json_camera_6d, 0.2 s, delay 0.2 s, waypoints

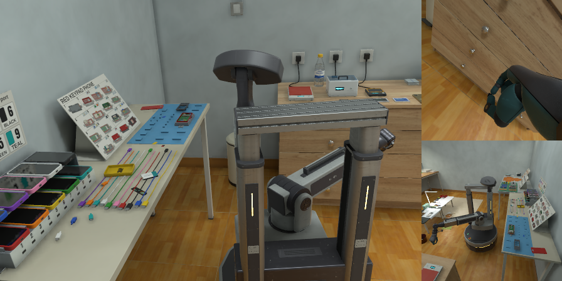R 841 123 1854, 8 91 40, 11 -41 91, 0, tips 18 38 104, 19 55 103, 7 33 73, -8 29 66, -17 30 59. Base. Camera 1405, -7 -91 -40
{"arm": {"position": [0.841, 0.123, 1.854], "rotation": [-0.991, 0.032, 0.133, 0.108, -0.409, 0.906], "gripper": 0.000, "thumb": [0.018, 0.038, 0.104], "index": [0.019, 0.055, 0.103], "middle": [0.007, 0.033, 0.073], "ring": [-0.008, 0.029, 0.066], "little": [-0.017, 0.030, 0.059]}, "base": [0.000, 0.000, 0.000]}

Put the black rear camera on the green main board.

{"arm": {"position": [0.839, 0.106, 1.847], "rotation": [-0.989, 0.026, 0.147, 0.123, -0.410, 0.904], "gripper": 0.000, "thumb": [0.019, 0.043, 0.101], "index": [0.020, 0.053, 0.102], "middle": [0.007, 0.033, 0.073], "ring": [-0.008, 0.029, 0.064], "little": [-0.017, 0.031, 0.060]}, "base": [0.000, 0.000, -0.001]}
